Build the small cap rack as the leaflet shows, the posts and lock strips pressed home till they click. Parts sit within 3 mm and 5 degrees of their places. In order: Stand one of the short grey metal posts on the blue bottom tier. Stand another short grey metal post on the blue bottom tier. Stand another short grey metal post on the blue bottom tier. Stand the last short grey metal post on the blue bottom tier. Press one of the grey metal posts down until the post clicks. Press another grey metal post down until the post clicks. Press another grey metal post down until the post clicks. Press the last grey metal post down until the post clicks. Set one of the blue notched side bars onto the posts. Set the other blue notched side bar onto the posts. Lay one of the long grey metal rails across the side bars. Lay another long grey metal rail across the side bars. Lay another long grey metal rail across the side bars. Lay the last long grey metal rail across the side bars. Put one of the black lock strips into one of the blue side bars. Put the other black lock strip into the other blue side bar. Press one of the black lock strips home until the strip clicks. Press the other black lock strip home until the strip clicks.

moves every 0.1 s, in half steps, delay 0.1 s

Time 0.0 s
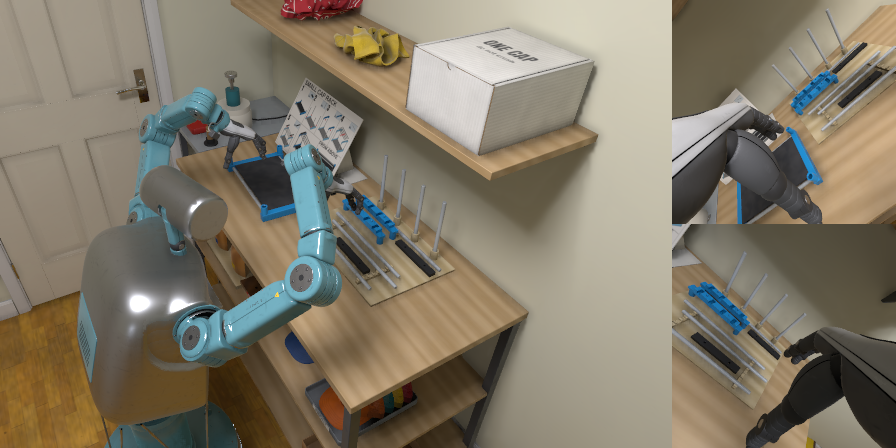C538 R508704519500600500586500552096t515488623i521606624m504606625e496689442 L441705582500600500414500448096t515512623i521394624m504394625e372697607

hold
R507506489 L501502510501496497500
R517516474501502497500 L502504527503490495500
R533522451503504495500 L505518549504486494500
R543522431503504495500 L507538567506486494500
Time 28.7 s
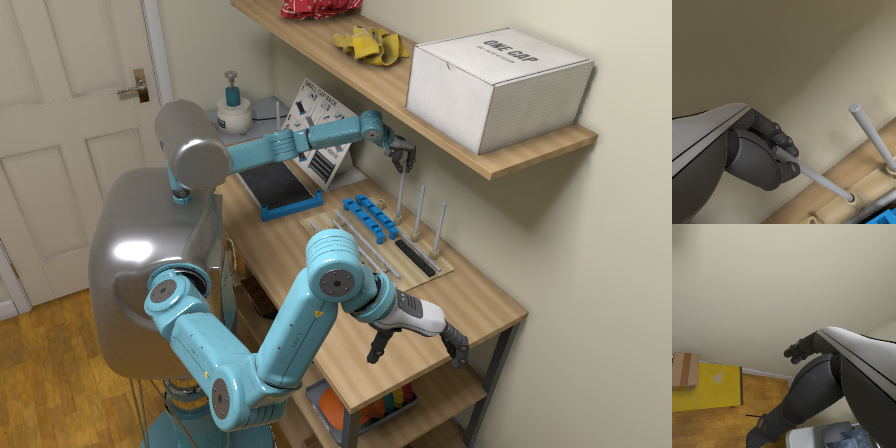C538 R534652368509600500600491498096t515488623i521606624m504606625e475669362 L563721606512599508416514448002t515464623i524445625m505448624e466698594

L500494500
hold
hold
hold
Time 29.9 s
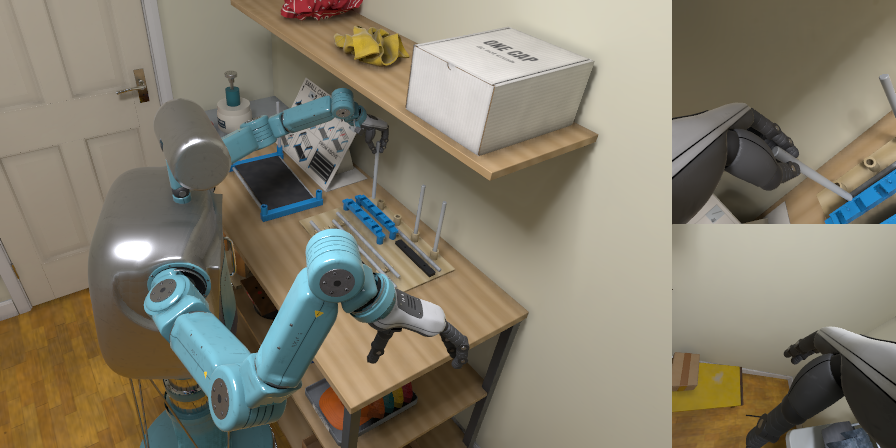C538 R535652368509600500600491498096t515488623i521606624m504606625e474669362 L537710618512599507416514448002t515464624i524445625m506448624e444695610

L406490547498498501500
L407494549
L407496549
L406496547
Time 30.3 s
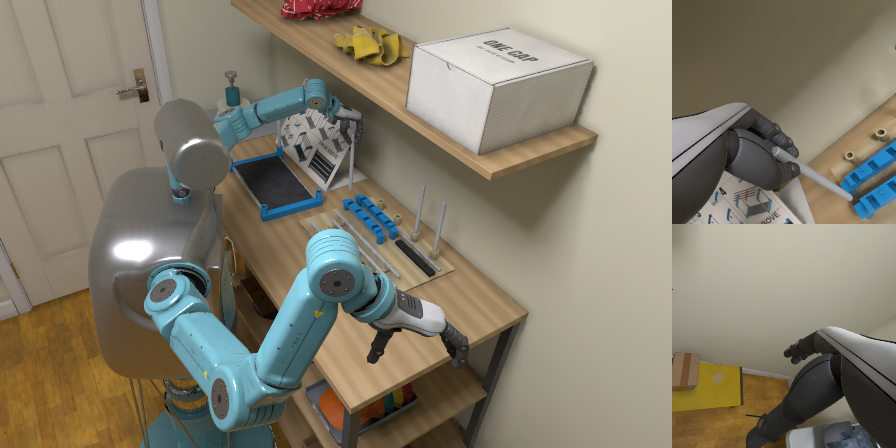C538 R535652368509600500600491498096t515488623i521606624m504606625e474669362 L517709629512599507416514447002t515464624i524445625m506448624e423692616

L406496547
L406496547
L407498549e401454486
L407500549e409460479
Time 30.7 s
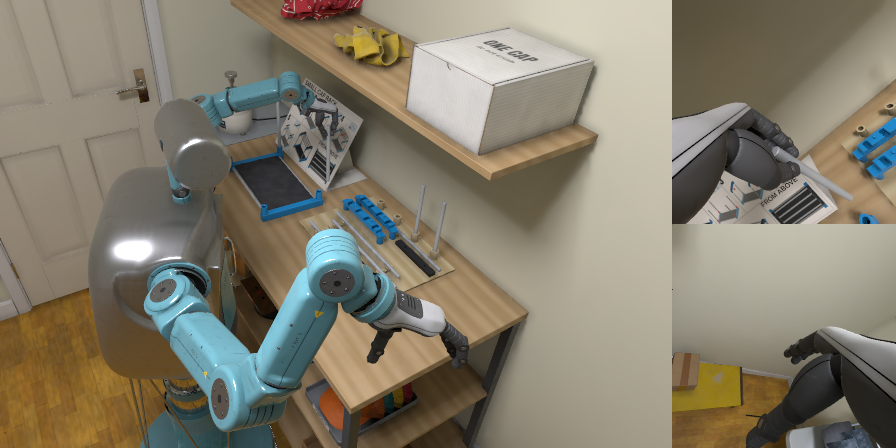C538 R534652368509600500600491498096t515488623i521606624m504606625e474669362 L499708637512599507416514447002t515464624i524445625m506448624e406684616

L407500549
L407502549
L407500549
L406500547501500502500
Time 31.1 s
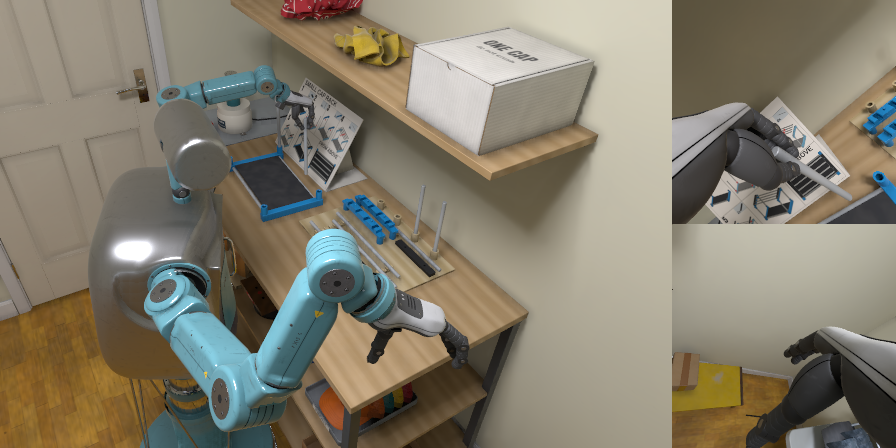C538 R534652368509600500600491498096t515488623i521606624m504606625e474669362 L480708648512599507416514447002t515464624i524445625m506448624e387676611

L406502547
L407502549
L407502549
L406504547
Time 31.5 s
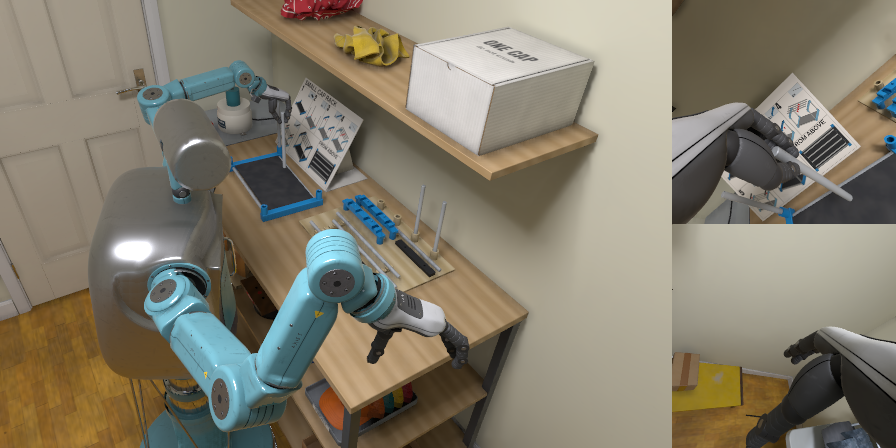C538 R534652368509600500600491498096t515488623i521606624m504606625e474669362 L460708658512599507416513447002t515464624i524445625m506448624e375674605

L406504547
L406504547
L406504547499500503500
L406504547
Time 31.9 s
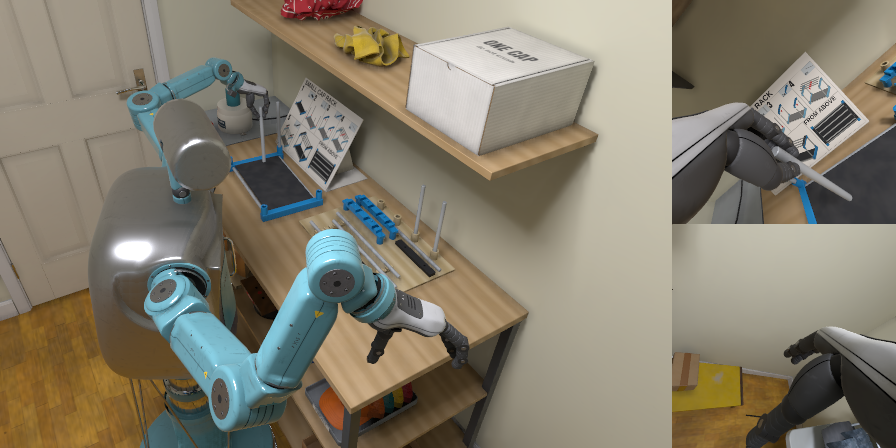C538 R534652368509600500600491498096t515488623i521606624m504606625e474669362 L437709670511599506416513447002t515464624i524445625m506448624e368678600

L406504547
L406506547
L408510547
L414514545
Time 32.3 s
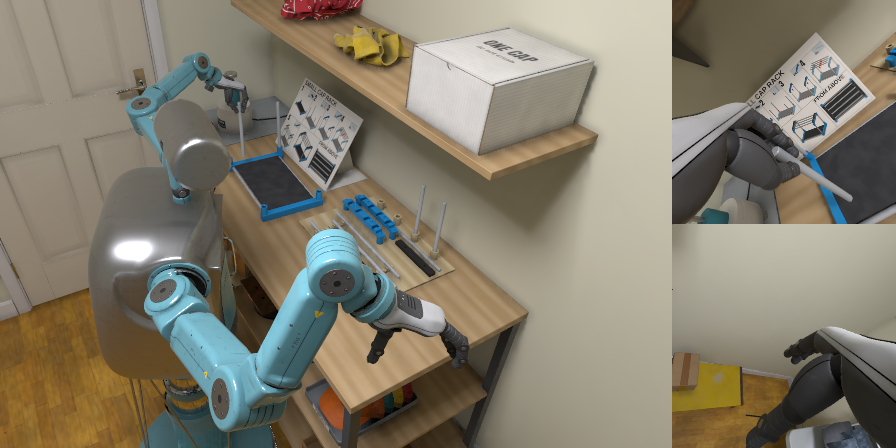C538 R534652368509600500600491498096t515488623i521606624m504606625e474669362 L418711680511599506416512447002t515464624i524445625m506448624e368681601

L431518535
L453520524501502502500
L477514512t501484494i497512495m500504498
L493506504
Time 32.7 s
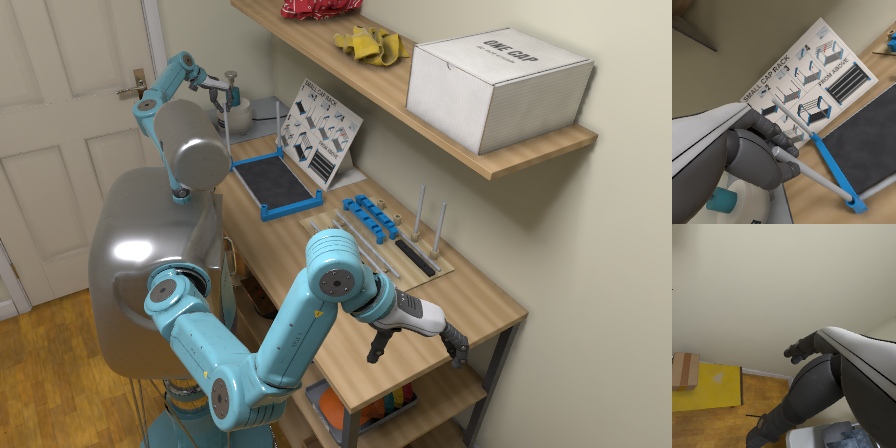C538 R534652368509600500600491498096t515488623i521606624m504606625e474669362 L407714685511599506415512448002t515464624i524445625m506448624e372683604

hold
hold
L500504500
L499510498502500499500
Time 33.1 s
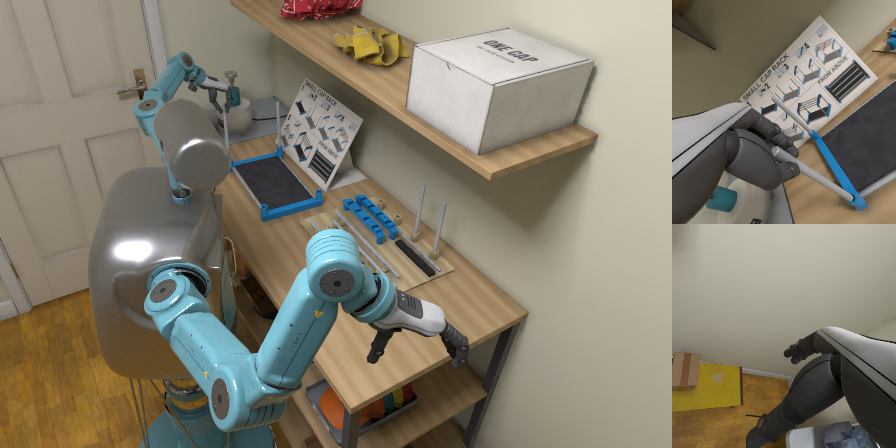C538 R535652368509600500600491498096t515488623i521606624m504606625e474669362 L407715685510599506415512448002t515464624i524445625m506448625e372683604

L499514498
L501516497
L500514500
L500510500
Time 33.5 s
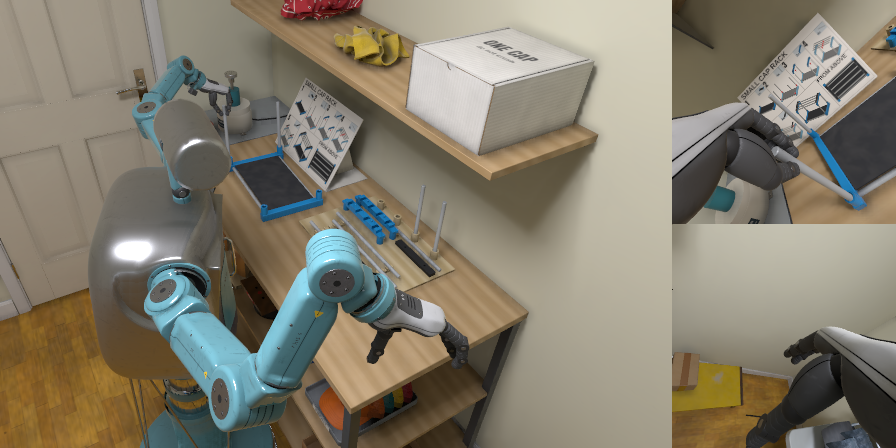C538 R535652368509600500600491498096t515488623i521606624m504606625e474669362 L407718685511599507415513448002t515464624i524445625m506447625e370685603

hold
hold
hold
hold
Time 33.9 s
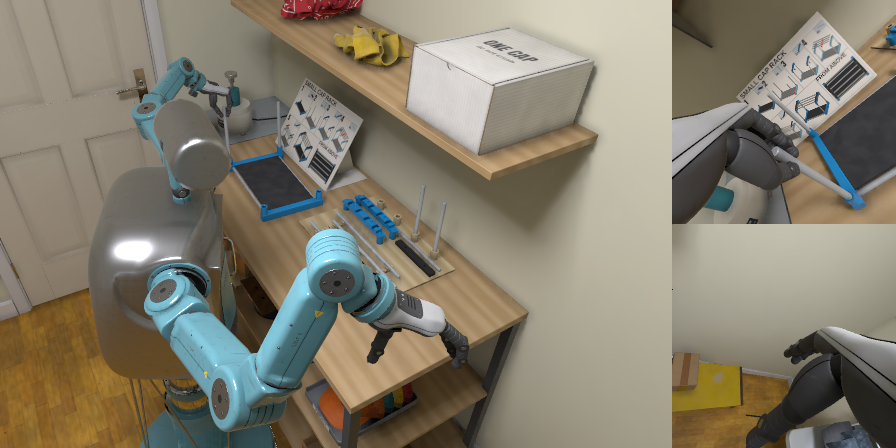C538 R535652368509600500600491498096t515488623i521606624m504606625e474669362 L407719685511599507415513448002t515464624i524445625m506447625e370685603

L500506500
L500512500
L500518500
L500520500
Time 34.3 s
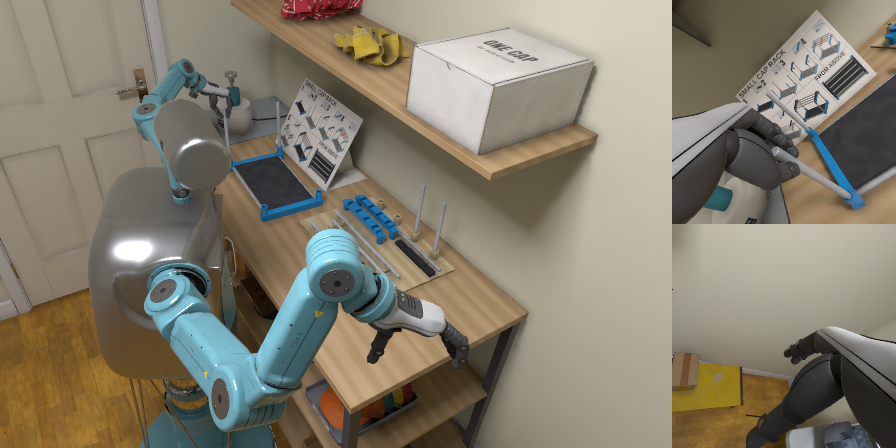C538 R535652368509600500600491498096t515488623i521606624m504606625e474669362 L407720685511599507415513448002t515464624i524445625m506447625e370686603

L500518500
L500514500t501488496i498510496m500503499
Lt500496499i499503499m500501500
L500502500t500501500i500499500m500499500
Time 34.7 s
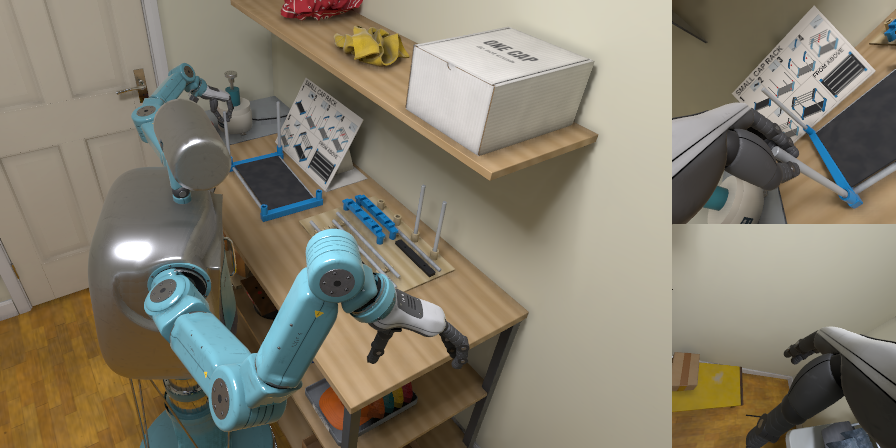C538 R535652368509600500600491498096t515488623i521606624m504606625e474669362 L407724685511599507415513448002t515464624i524445625m506447625e370688603

Lt500501500i500498500
Lt500502500i500498500m500498500
Lt500502500i499498500m500497500
Lt500506500i500493500m500492500
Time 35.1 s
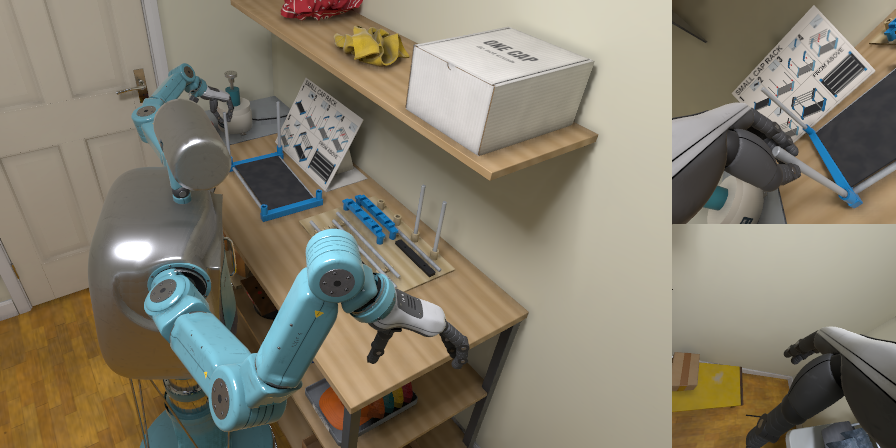C538 R535652368509600500600491498096t515488623i521606624m504606625e474669362 L407724685511599507415513448008t514467624i524442626m506445625e370688603

Lt500510500i500489499m500487500
Lt500508500
Lt501503500i500495500
Lm501498500
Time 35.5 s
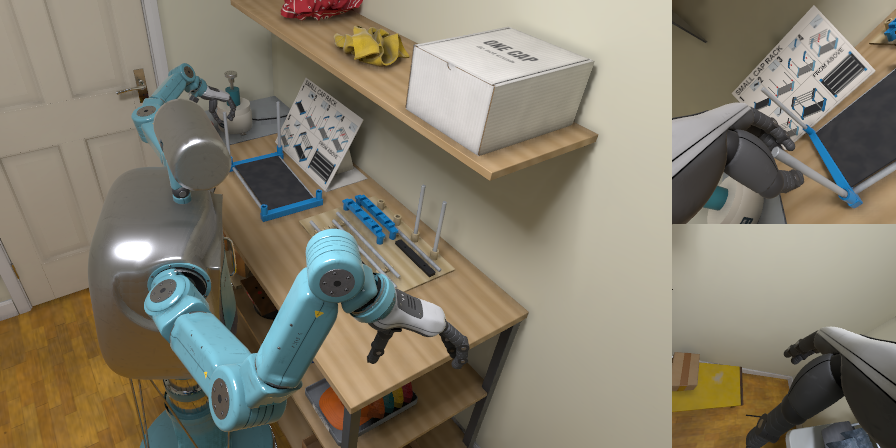C538 R535652368509600500600491498096t515488623i521606624m504606625e474669362 L407724685511599507415513448027t514475624i524432625m506433625e370688603

hold
hold
hold
hold
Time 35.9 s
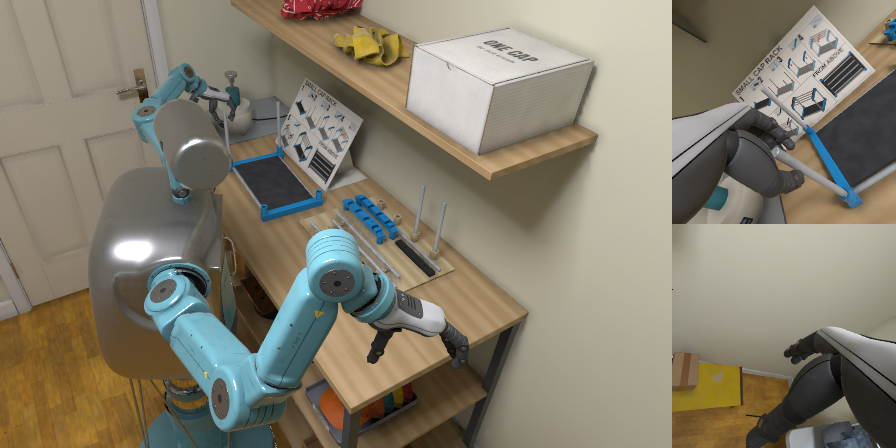C538 R535652368509600500600491498096t515488623i521606624m504606625e474669362 L407724685511599507415513448027t515474624i524432625m507432625e370688603

hold
hold
hold
hold
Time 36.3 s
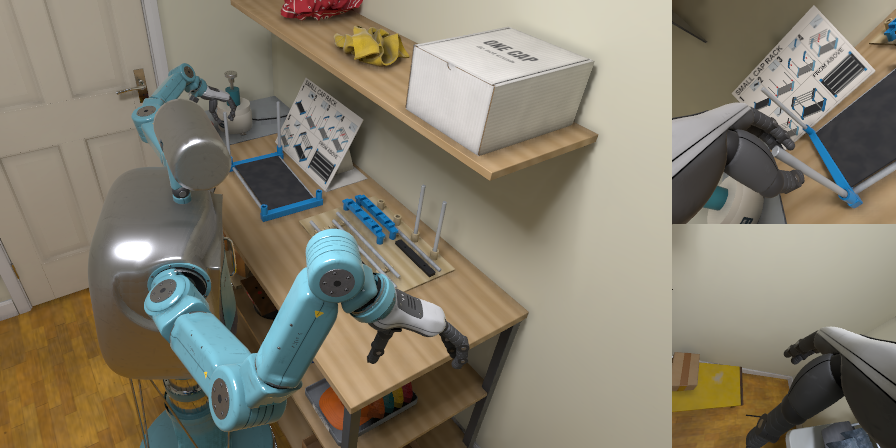C538 R535652368509600500600491498096t515488623i521606624m504606625e474669362 L407724685511599507415513448027t515474624i524432625m507432625e370688603

hold
hold
L500478500t500499500i499502500m500501500
L500456500t500493499i499504499m500503499
L500444500t500498500i500502500m500501500
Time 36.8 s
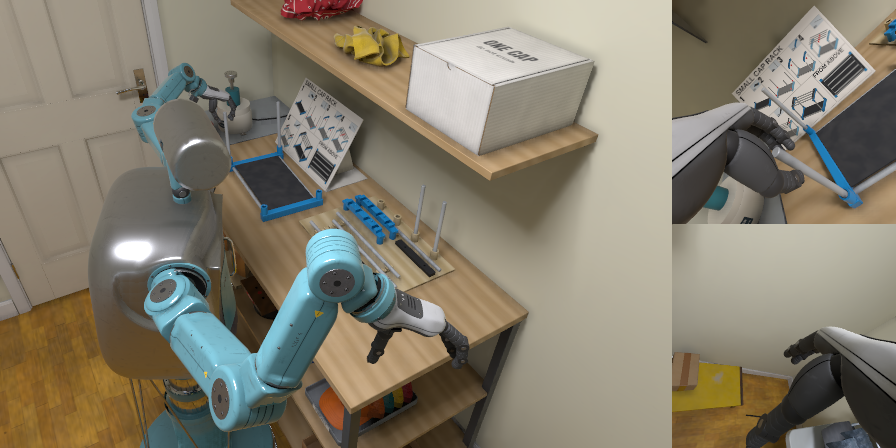C538 R534652368509600500600491498096t515488623i521606624m504606625e474669362 L407722685511599507415513448027t515474624i524432625m507432625e370687603

L502444499t500501500i500499500m500499500
L509448495t500503501
L522456489
L546468472
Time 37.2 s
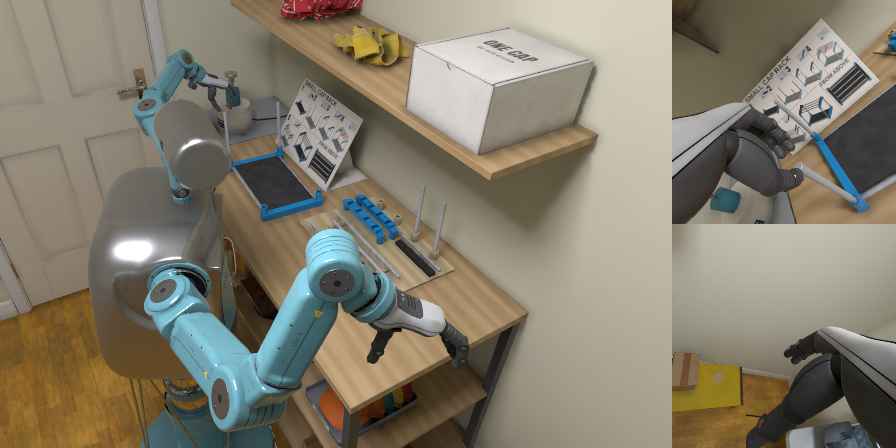C538 R535652368509600500600491498096t515488623i521606624m504606625e474669362 L408710684511599507415512448025t515473624i524433625m507433625e371681603

L569478459
L583488450
L588492448
L592496447
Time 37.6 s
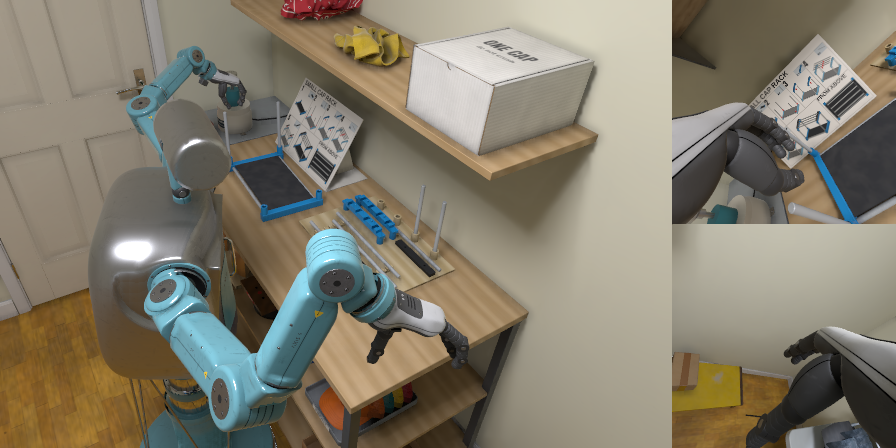C538 R534652368509600500600491498096t515488623i521606624m504606625e474669362 L423705676510599507415512448026t515473624i524433625m507432625e367679600

L592496447
L591498445
L591500445
L592500447
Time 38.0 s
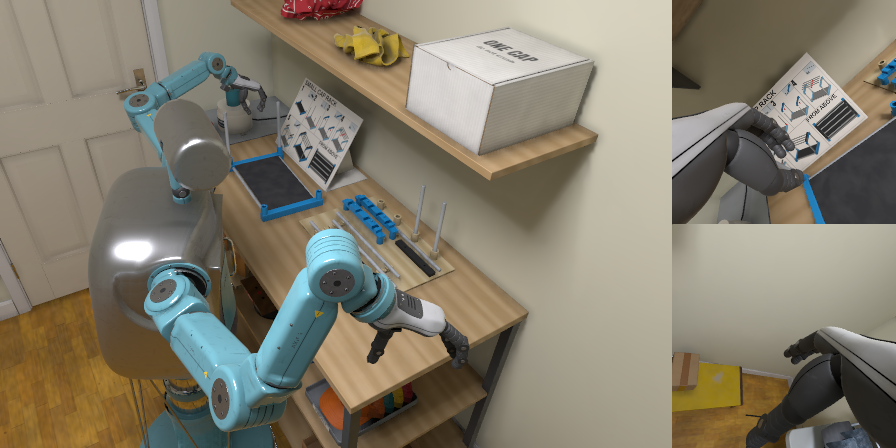C538 R534652368509600500600491498096t515488623i521606624m504606625e474669362 L442705664510599507415512448026t515473624i524433625m507432625e368676600

L592500447
L592500447501500497500
L591502445
L591502445
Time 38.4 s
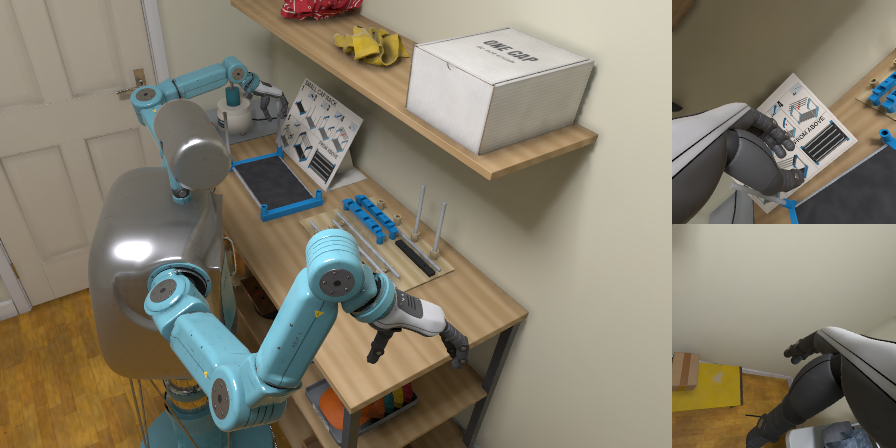C538 R535652368509600500600491498096t515488623i521606624m504606625e474669362 L461705653511599508415513448026t515473624i524433625m507432625e374673604

L592502447
L592502447
L592504447
L592504447
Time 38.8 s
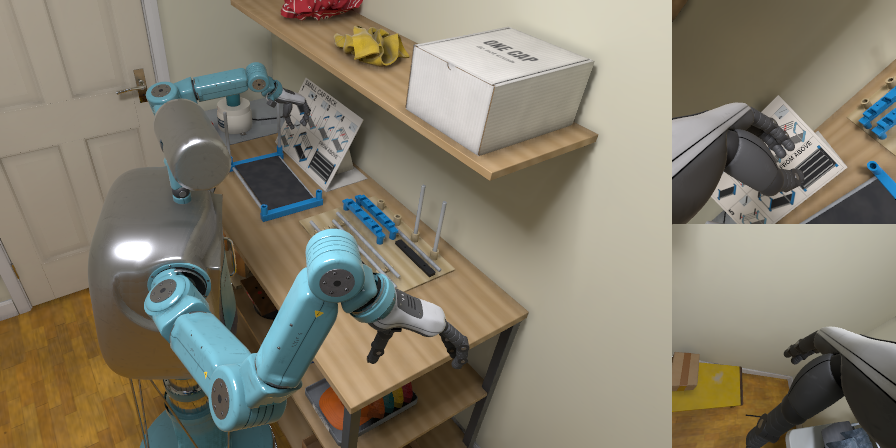C538 R535652368509600500600491498096t515488623i521606624m504606625e474669362 L481705641511599508415513448026t515473624i524433625m507432625e387674610

L591504445
L591502445
L592504447
L592504447
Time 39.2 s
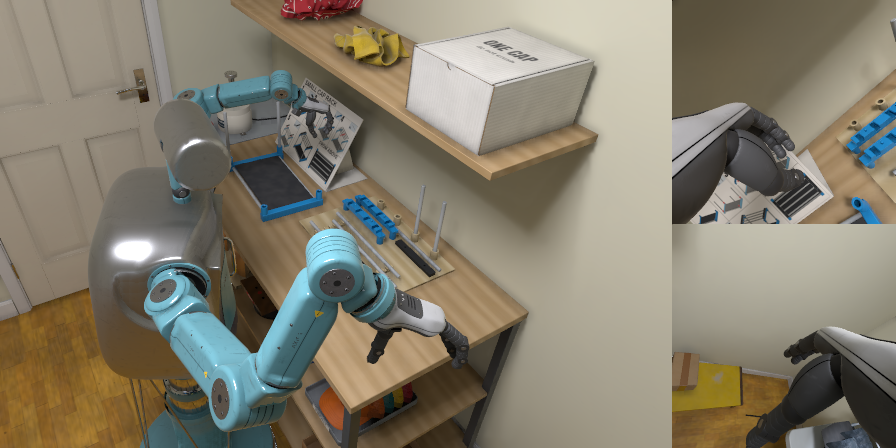C538 R534652368509600500600491498096t515488623i521606624m504606625e474669362 L500706629511599507415513448026t515473624i524433625m507432625e407685616

L591504445
L593504444
L593504444
L591506445
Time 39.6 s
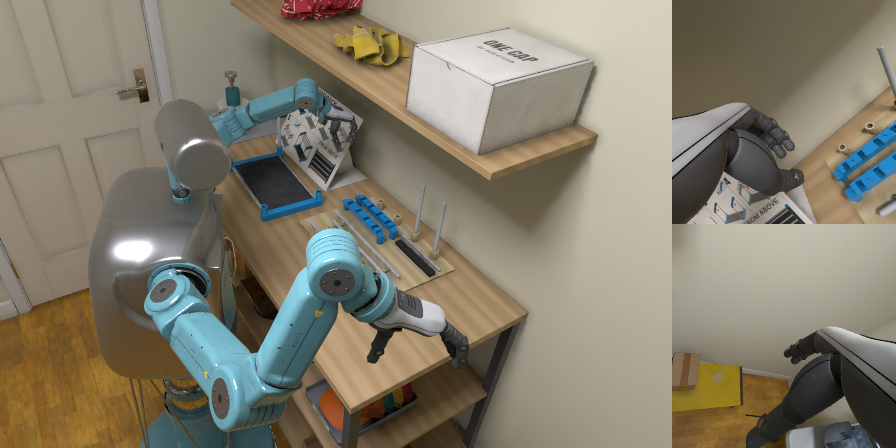C538 R535652368509600500600491498096t515488623i521606624m504606625e474669362 L520707618511599507416513448026t515473624i524433625m507432625e433697613

L591506445e596512465
L591506445
L591506445
L591508445499500498500
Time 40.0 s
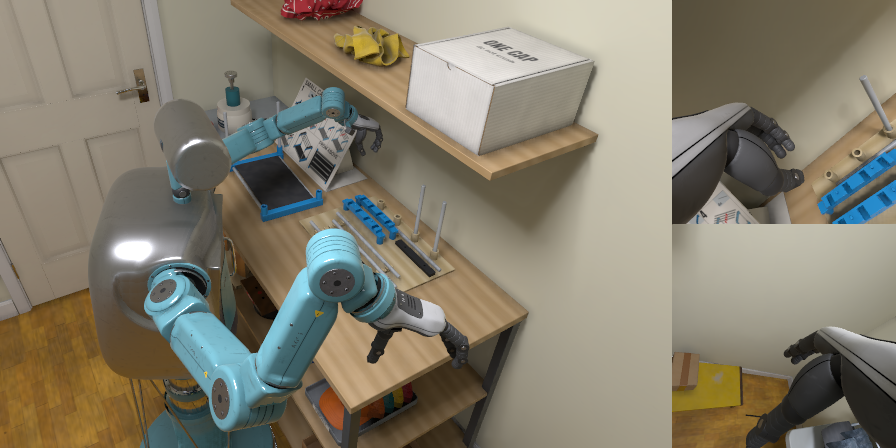C538 R535652368509600500600491498096t515488623i521606624m504606625e475669362 L536708608511599507415513448026t515473624i524433625m507432625e448699607

L592508447
L592510447
L590512446
L590516446
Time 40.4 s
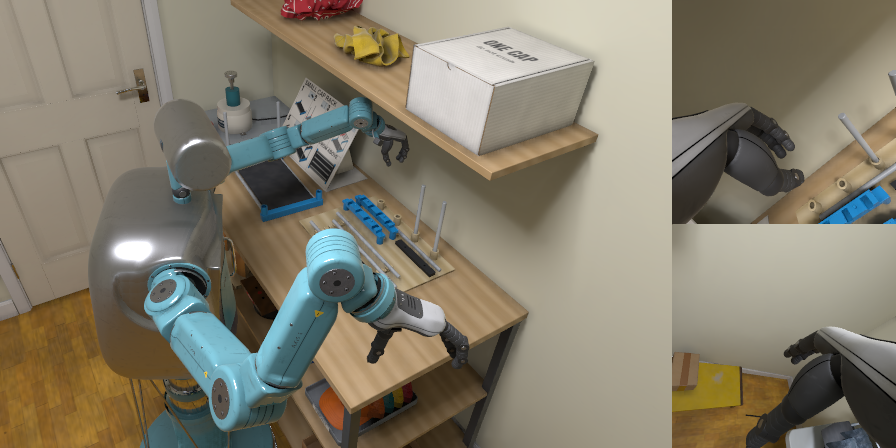C538 R534652368509600500600491498096t515488623i521606624m504606625e474669362 L558710595511599507416513448026t515473624i524433625m507432625e470697591

L585520451
L567524461
L544526475
L522520489
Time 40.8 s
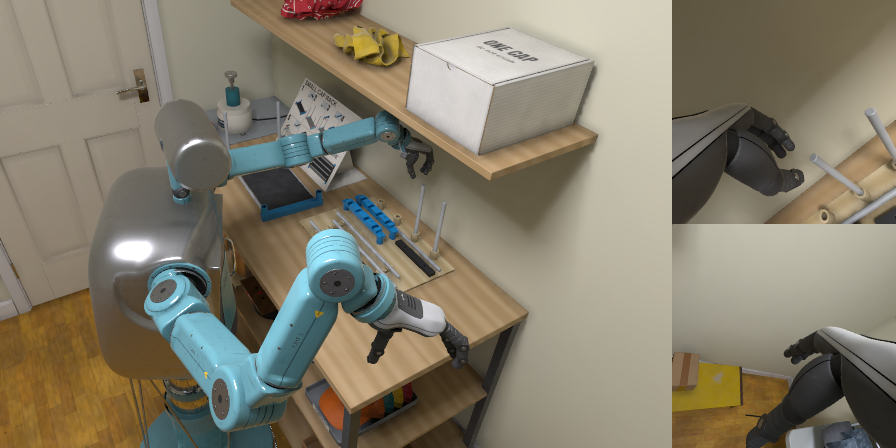C538 R535652368509600500600491498096t515488623i521606624m504606625e474669362 L574714585511599507415513448026t515473624i524433625m507432625e480694577

L508508498
hold
hold
L500508500
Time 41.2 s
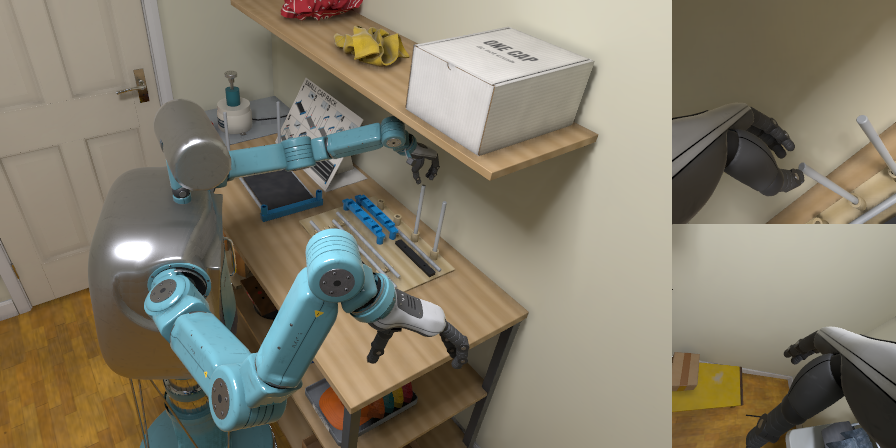C538 R534652368509600500600491498096t515488623i521606624m504606625e474669362 L576716584511599507416513448026t515473624i524433625m507432625e480694576

L500520500
L500534500
L498544501
L498546501
